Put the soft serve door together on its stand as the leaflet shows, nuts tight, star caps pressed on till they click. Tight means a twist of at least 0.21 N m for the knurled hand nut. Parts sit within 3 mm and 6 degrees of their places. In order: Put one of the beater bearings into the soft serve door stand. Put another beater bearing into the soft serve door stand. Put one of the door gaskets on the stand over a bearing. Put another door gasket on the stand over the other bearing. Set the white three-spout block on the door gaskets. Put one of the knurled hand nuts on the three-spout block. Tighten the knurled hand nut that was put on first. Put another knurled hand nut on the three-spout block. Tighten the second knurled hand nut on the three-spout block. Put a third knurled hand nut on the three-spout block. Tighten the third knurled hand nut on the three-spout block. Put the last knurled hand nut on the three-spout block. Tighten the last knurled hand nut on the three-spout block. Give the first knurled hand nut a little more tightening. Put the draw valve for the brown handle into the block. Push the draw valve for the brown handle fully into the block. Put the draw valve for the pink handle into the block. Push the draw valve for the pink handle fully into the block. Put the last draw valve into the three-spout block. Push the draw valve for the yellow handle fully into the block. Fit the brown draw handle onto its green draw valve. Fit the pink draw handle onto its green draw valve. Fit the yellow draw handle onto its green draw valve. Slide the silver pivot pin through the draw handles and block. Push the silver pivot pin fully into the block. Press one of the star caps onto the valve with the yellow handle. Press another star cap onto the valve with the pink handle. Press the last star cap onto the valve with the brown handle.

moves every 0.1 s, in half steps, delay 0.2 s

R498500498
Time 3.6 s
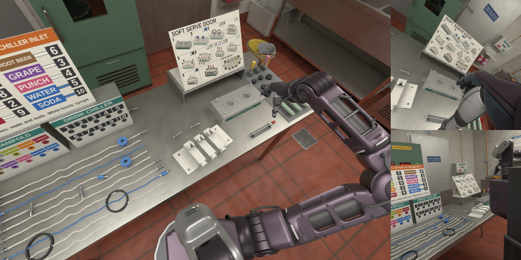C559 R572628355500600500482500598081t513490603i518589604m503590605r489590602l476588586e610597275

hold
Ri501500500r500491501l500498501
R498498500m501500500r500464495l502480506
Ri502500500m502500500r502446473l505455497
Rr502455456l506448474
Rl504465460
Rr501496480
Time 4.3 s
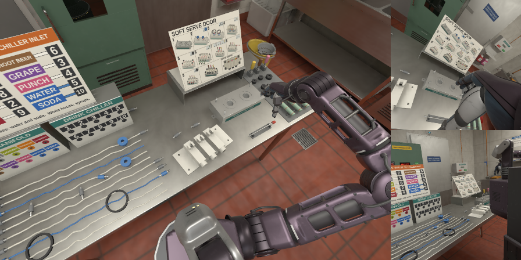C559 R572628355500600500482500598081t513490603i519589604m504590605r489555597l478567591e610597275

Rl500499486
Rr500500498l501500498
Rr500501496l500501498 B501500505
Rr500501497 B505499518
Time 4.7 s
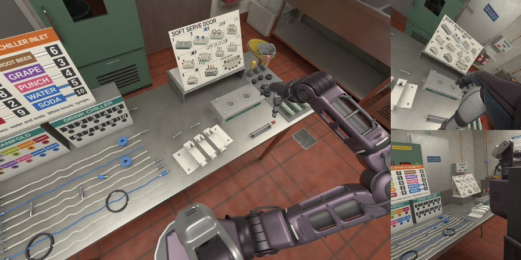C559 R572628355500600500482500598081t513489603i520589604m505590605r492533559l482532552e610597275

B510497535
Rr500500499 B515496550
B519496561
B521496567
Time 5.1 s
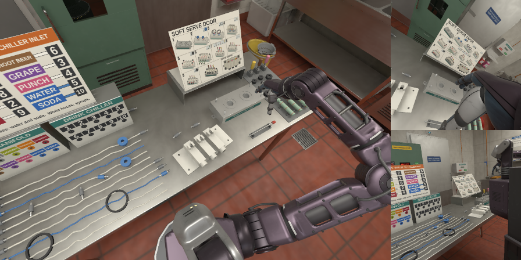C559 R566627359500600500477500597081t513489603i520589604m505590605r492534556l482533551e607597282

B520496569
B518496564
B516497555
B512498540
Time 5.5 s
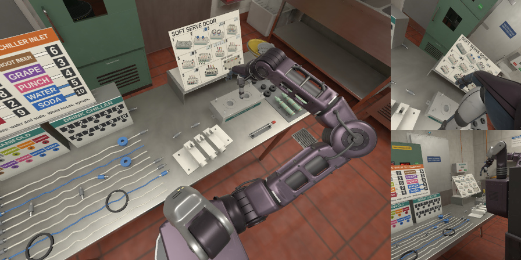C559 R540628376500600500459500591081t513489603i520589604m505590605r492534556l482533550e596597307

B507498524
hold
hold
hold
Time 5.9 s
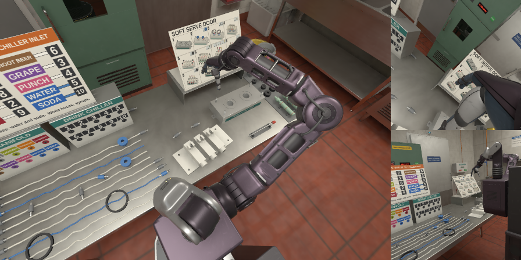C559 R521628383500600500448500585081t513489603i520589604m505590605r492534556l482533550e586597322

hold
hold
hold
hold
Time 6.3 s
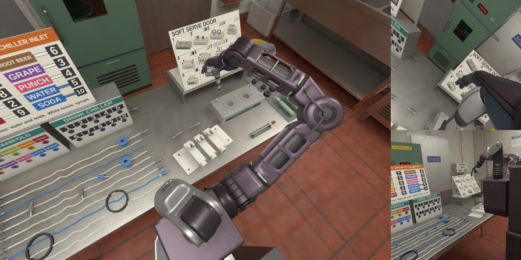C559 R522627383500600500448500585081t513489603i520589604m505590605r492534556l482533550e586597322

hold
B503501491
B509501475
B516502456
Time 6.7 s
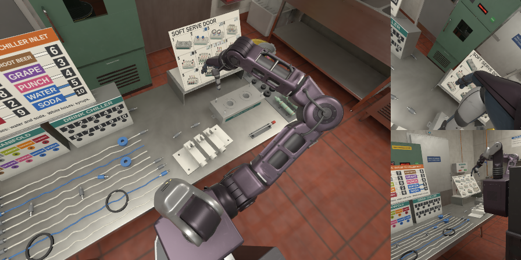C559 R522627383500600500448500585081t513489603i520589604m505590605r492534556l482533550e586597322

B521503444
B522503439
B521502442
B517502452
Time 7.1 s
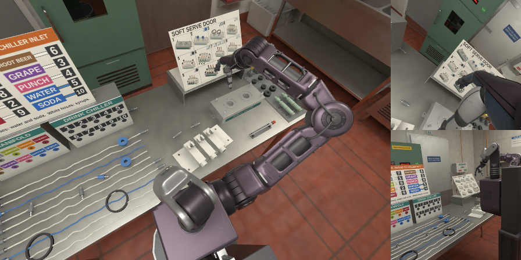C559 R536628386500600500460500592081t513489603i520589604m505590605r492534556l482533550e590597318

B512502468
B505501486
hold
hold
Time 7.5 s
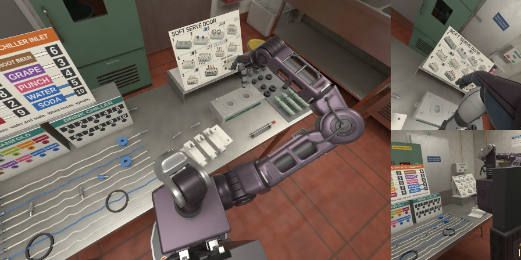C559 R549628388500600500471500596081t513489603i520589604m505590605r492534556l482533550e595597312

hold
hold
hold
R500500500
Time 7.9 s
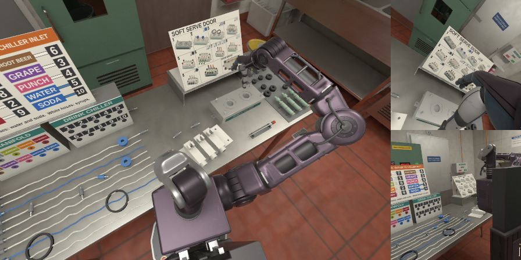C559 R549627387500600500471500596081t513489603i520589604m505590605r492534556l482533550e595597312

R506502500500502502500
R518508501500506506500
R532514501499510508500
R544522502497514512500
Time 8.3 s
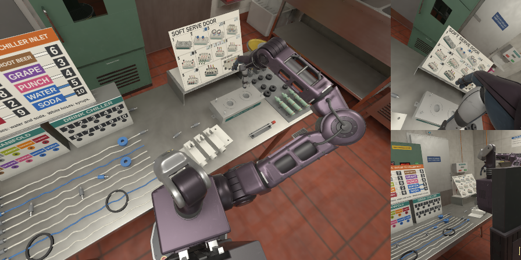C559 R550628387499600500472500596081t513489603i520589604m505590605r492534556l482533550e596597312

R552532504495518516500
R556544504496520520500
R556558504494520525500e543572489
R550572504492520527500
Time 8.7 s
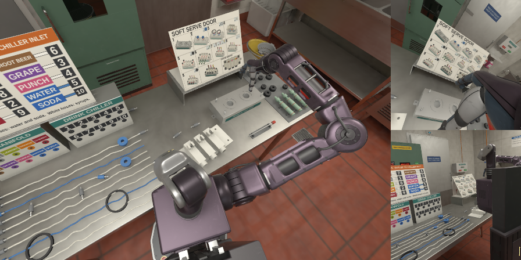C559 R559633388489599498482500598081t513489603i520589604m505590605r492534556l482533550e601604310

R537588507488518529500
R517600511486514531500
R489612513482510531500e518616523
R457614515482506531500e503620538
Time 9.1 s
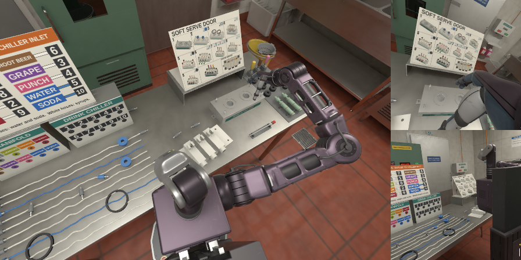C559 R568648389469595495495504600081t513489603i520589604m505590605r492534556l482533550e610621309

R421614516482500531500e486624551
R385608517482492530500e467628563
R349590516484484525500e446610579
R318576507486476521500e427594588
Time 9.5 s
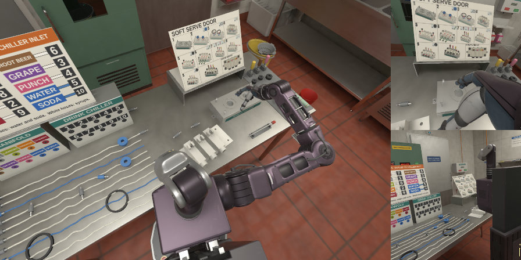C559 R557671392448584485495515599081t513489603i520589604m505590605r492534556l482533550e611646315

R293554494489470517500e407578596
R276532478493464513500e390558599
R268512458498460506500e375536598
R270494438506458502500e363512593
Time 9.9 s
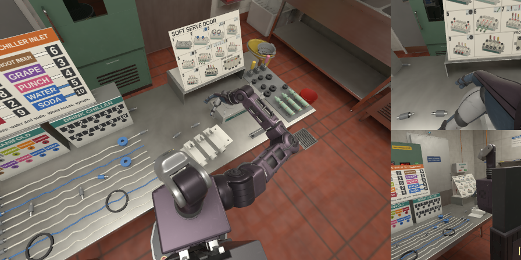C559 R520685392442574467475523594081t513489603i520589604m505590605r492534556l482533550e597666333

R279482419512456495500e358490584
R296476402517456491500e355468572
R317476390523458488500e358456555
R340480382529460486500e363442541
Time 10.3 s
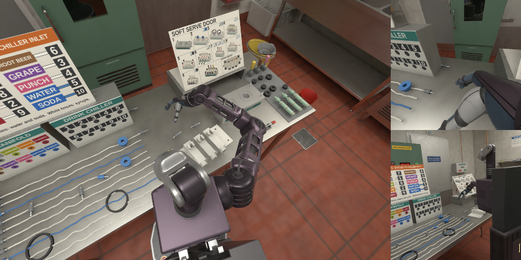C559 R475684379455577454448520583081t513489603i520589604m505590605r492534556l482533550e570669353

R362486379533462483500e366434527
R386494385537464483500e373430512
R411502395537468485500e386430499
R430508405537472485500e399430490
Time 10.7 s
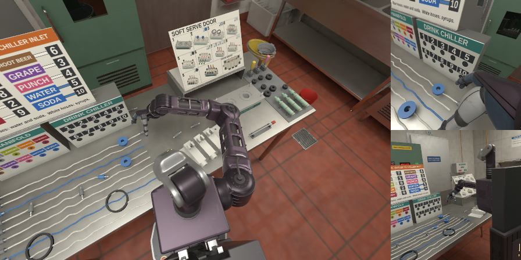C559 R444681357476589461429511569081t513489603i520589604m505590605r492534556l482533550e541658362

R445512418535476485500e408440483
R458514431533480487500e422444478
R469516444527482490500e436454477
R481514457523486492500e452462480
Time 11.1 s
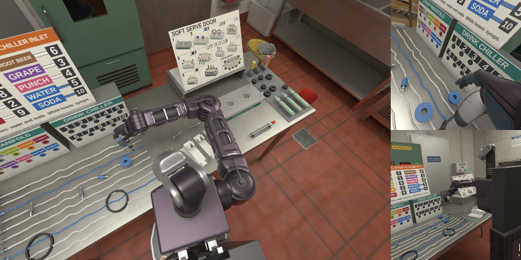C559 R431683339492598482417504556081t513489603i520589604m505590605r492534556l482533550e520644360

R485510469519488492500e460470481
R492510479514492495500e473482486
R495506486508496497500e487488493
hold
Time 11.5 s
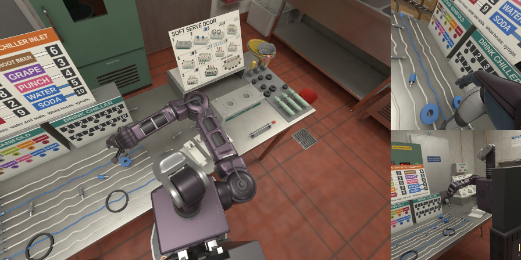C559 R427686332499600498412501548081t513489603i520589604m505590605r492534556l482533550e509636356

hold
hold
hold
R500520498t500505501i500494501m500494500
R500542498t500512501i500492501m500488500
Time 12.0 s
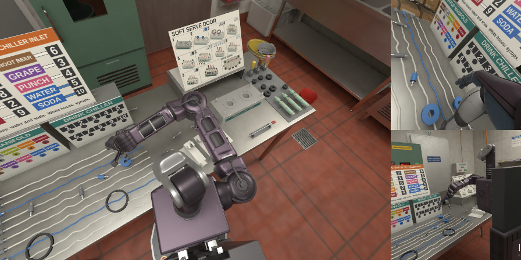C559 R427687331500600500412500547081t513489603i520589604m505590605r492534556l482533550e507635355

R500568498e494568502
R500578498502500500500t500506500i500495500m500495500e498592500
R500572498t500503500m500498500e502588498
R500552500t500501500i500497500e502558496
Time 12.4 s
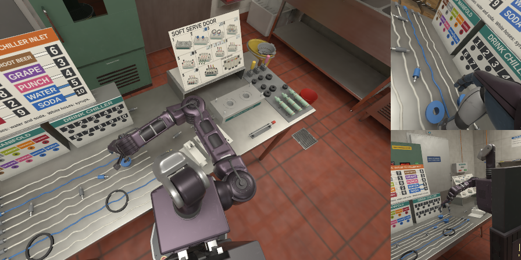C559 R427696331500600500412500547067t513500604i520581605m505579605r492534556l482533550e506641355

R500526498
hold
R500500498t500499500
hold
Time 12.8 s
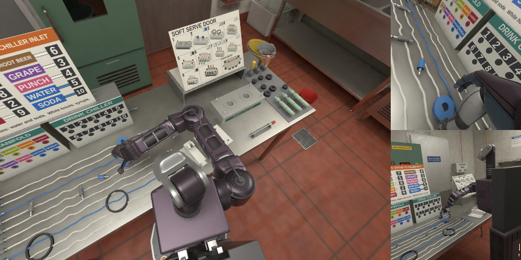C559 R427705331500600500412500547064t513502604i520578605m505578605r492534556l482533550e506654355

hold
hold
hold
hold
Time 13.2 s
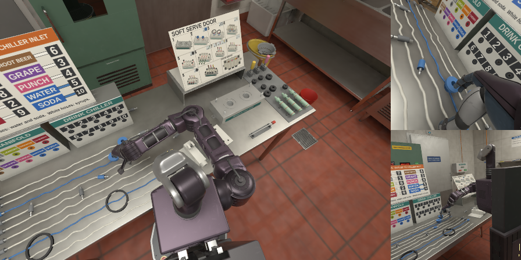C559 R427705331500600500412500547065t513501604i520578605m505578605r492534556l482533550e506654355

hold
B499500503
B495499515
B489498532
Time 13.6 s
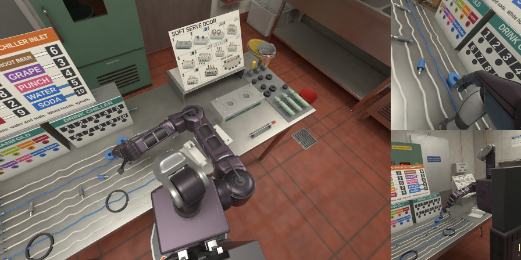C559 R427705331500600500412500547065t513501604i520578605m505578605r492534556l482533550e506654355

B484497549
B481497559
B480496562
B481497556
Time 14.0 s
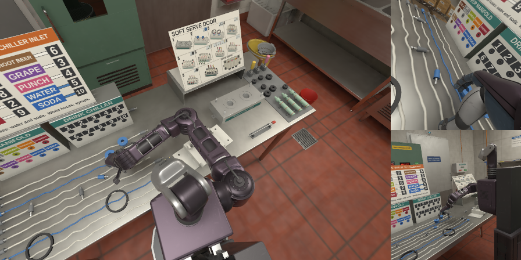C559 R422705318500600500407500538065t513501604i520578605m505578605r492534556l482533550e500654351

B485498544
B491499527
hold
hold
